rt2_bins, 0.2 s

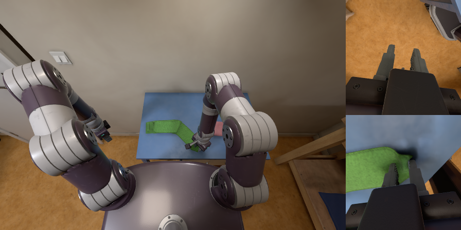R 300 -151 814, 0 0 -100, -78 -63 0, 24. L 324 357 916, 1 0 -100, -76 -64 0, 33. Base. Head 0 58. Camera 10 2 1640, 53 0 -85, 0 -100 0

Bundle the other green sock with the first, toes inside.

0 131 130 128 128 128 128 204 128 128 128 128 128 128 166 128 128 128 128 128
